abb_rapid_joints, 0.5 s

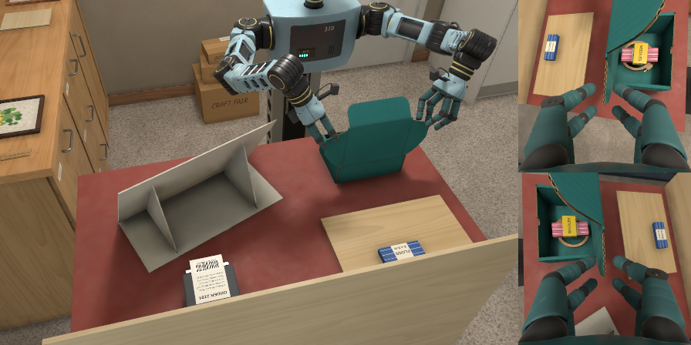R joints 91 26 -51 58 -93 97 -145, 625 -146 190, 22 49 -84, 97 -10 20, 22, tips 19 -19 130, 19 19 131, -19 19 131, -19 -19 131. L joints 97 30 -64 58 -82 92 -145, 626 149 188, 22 -49 -84, -97 -11 -19, 22, tips 19 19 131, 19 -19 131, -19 -19 131, -19 19 131. Torso joints 559. Base. Camera 1436 -525 975, -67 16 -72, 24 97 0
T_ROB_R: MoveAbsJ [91.0,26.4,-50.5,57.6,-92.5,97.1,-145.3], vmax, fine, tool0;
T_ROB_R: g_MoveTo 21.8;
T_ROB_R: Set_thumb [18.6,-19.1,130.5];
T_ROB_R: Set_index [18.6,19.0,130.8];
T_ROB_R: Set_middle [-18.6,18.9,130.8];
T_ROB_R: Set_ring [-18.6,-18.8,130.7];
T_ROB_L: MoveAbsJ [96.6,29.9,-63.6,57.5,-82.1,91.6,-145.1], vmax, fine, tool0;
T_ROB_L: g_MoveTo 22.3;
T_ROB_L: Set_thumb [18.6,19.2,131.0];
T_ROB_L: Set_index [18.6,-19.4,131.0];
T_ROB_L: Set_middle [-18.6,-19.1,130.8];
T_ROB_L: Set_ring [-18.6,19.0,131.3];
Set_torso [558.8];
Set_base [0.0,0.0,0.0];

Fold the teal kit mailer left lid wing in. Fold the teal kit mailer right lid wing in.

T_ROB_R: MoveAbsJ [86.7,26.9,-51.3,62.3,-93.1,93.2,-143.6], vmax, fine, tool0;
T_ROB_R: g_MoveTo 22.4;
T_ROB_R: Set_index [18.6,19.3,130.8];
T_ROB_R: Set_middle [-18.6,18.8,130.9];
T_ROB_R: Set_ring [-18.6,-18.6,130.7];
T_ROB_L: MoveAbsJ [92.7,30.7,-64.3,62.7,-83.1,87.4,-142.8], vmax, fine, tool0;
T_ROB_L: g_MoveTo 22.8;
T_ROB_L: Set_index [18.6,-19.7,130.4];
T_ROB_L: Set_middle [-18.6,-18.9,130.4];
T_ROB_L: Set_ring [-18.6,19.8,131.4];
Set_base [0.1,-0.1,0.0];
